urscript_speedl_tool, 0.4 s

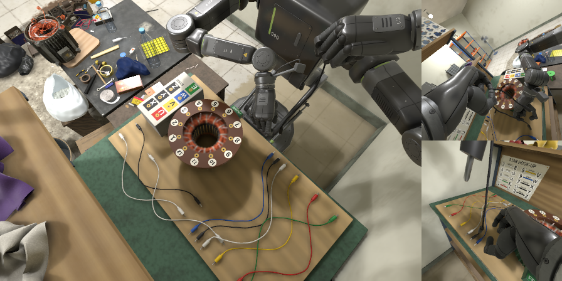R 196 661 303, 37 87 -32, -39 -17 -91, 14, tips 17 26 107, 17 68 108, 6 44 74, -10 40 66, -22 39 60. L 222 358 317, -33 94 7, 92 34 -21, 0, tips 18 -42 106, 19 -51 107, 7 -45 63, -10 -43 56, -22 -42 51. Base. Camera 832, -2 93 37, 100 2 0

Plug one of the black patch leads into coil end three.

speedl(in_tool([0.052, 0.002, 0.016, 0.00, 0.00, -0.01]), a=5) # right
rq_move(219) # right
set_thumb([0.000, 0.003, 0.000]) # right
set_index([0.000, -0.002, 0.000]) # right
set_middle([0.000, 0.000, 0.000]) # right
set_ring([0.000, 0.000, 0.000]) # right
set_little([0.000, 0.000, 0.000]) # right
speedl(in_tool([-0.001, 0.002, 0.000, 0.00, 0.00, 0.00]), a=5) # left
rq_move(255) # left
set_thumb([0.000, 0.000, 0.000]) # left
set_index([0.000, 0.000, 0.000]) # left
set_middle([0.000, 0.000, 0.000]) # left
set_ring([0.000, 0.000, 0.000]) # left
set_little([0.000, 0.000, 0.000]) # left
set_base([0.000, 0.000, 0.000])
